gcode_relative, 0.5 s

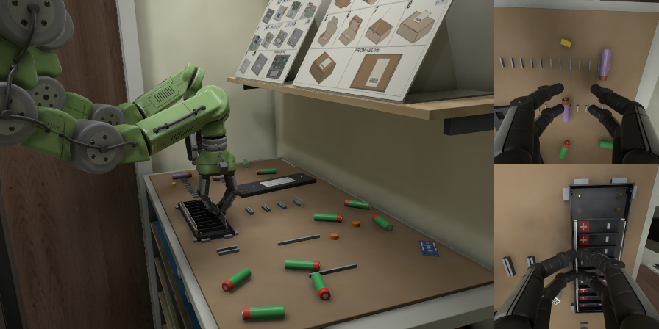R 431 -18 901, -1 2 -100, -100 0 1, 0, tips 18 -5 146, 18 6 146, -18 6 146, -18 -6 145. L 464 345 945, 0 0 -100, 0 100 0, 40, tips 18 28 147, 18 -27 147, -18 -27 147, -18 28 147. Base. Camera 183 -1042 1279, 30 92 -25, 95 -32 -5

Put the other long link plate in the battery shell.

T1 G91 G1 X-1.2 Y0.7 Z-3.5 A-0.6 B0.0 C0.0 S0.3
T1 M100 (thumb) 0.0 -10.0 5.7
T1 M100 (index) 0.0 14.5 9.3
T1 M100 (middle) 0.0 15.2 8.9
T1 M100 (ring) 0.0 -11.3 6.9
T2 G91 G1 X0.0 Y0.0 Z0.0 A0.0 B0.0 C0.0 S40.4
